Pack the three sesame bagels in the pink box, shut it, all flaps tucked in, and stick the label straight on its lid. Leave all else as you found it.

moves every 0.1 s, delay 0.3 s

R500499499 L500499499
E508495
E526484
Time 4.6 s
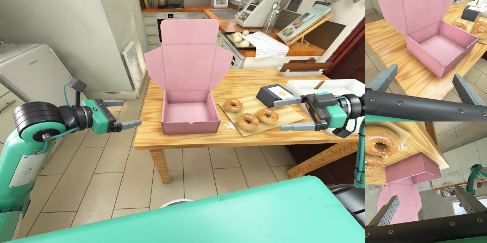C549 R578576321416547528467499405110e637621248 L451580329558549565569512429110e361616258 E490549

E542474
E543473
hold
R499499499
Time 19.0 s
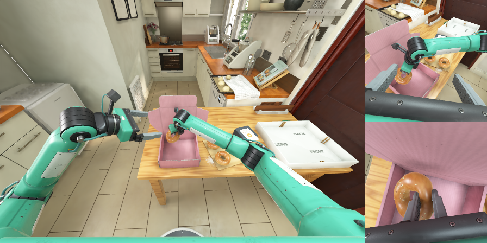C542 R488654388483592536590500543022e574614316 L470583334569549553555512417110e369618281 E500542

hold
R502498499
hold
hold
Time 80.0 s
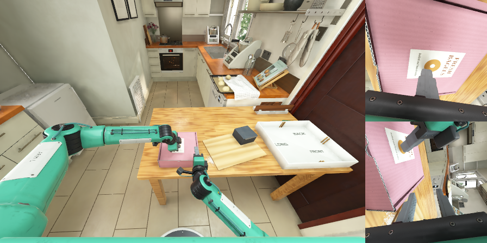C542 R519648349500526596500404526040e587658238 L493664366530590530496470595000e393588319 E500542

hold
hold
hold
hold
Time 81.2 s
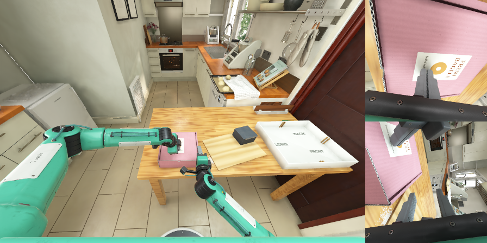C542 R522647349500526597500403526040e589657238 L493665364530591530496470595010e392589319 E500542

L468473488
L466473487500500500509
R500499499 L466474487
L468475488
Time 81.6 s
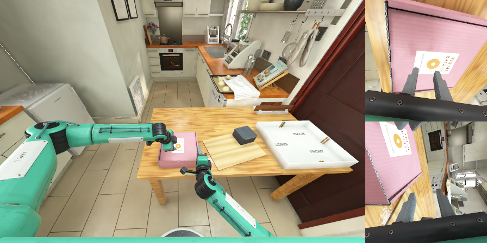C542 R522647349500526597500403526040e589657238 L484653360530591530496470595031e380580314 E500542

L475480490
L483487493
L492493497
Le499495500
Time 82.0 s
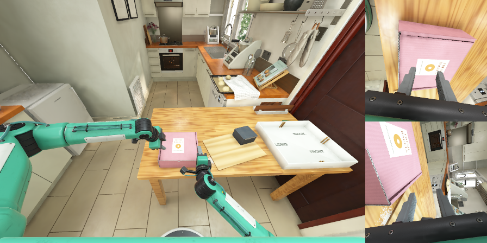C542 R522647349500526597500403526040e590657238 L470642356530590530496469595040e368574306 E500542

hold
hold
hold
hold
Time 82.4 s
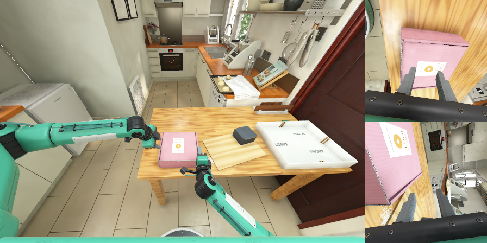C542 R522647350500526597500403526040e590657238 L467640355530591530496470595040e366573304 E500542

L501499499
L502499499
hold
hold
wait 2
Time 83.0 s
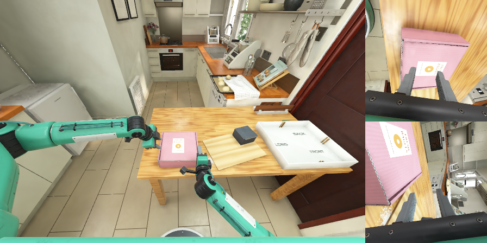C542 R522647349500526597500403526040e589657238 L467640355530591530496470595040e366572304 E500542

hold
hold
hold
hold
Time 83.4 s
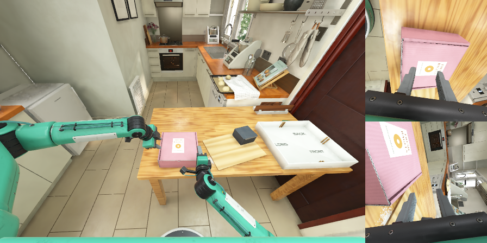C542 R522647349500526597500403526040e589657238 L467640355530591530496470595040e366572304 E500542

hold
hold
hold
hold
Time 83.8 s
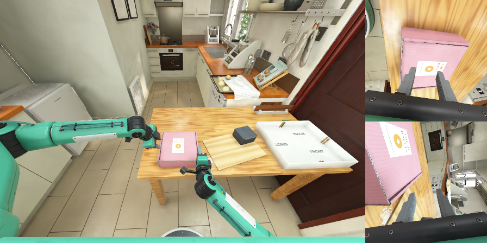C542 R522647349500526597500403526040e589657238 L467640355530591530496470595040e366572304 E500542

done
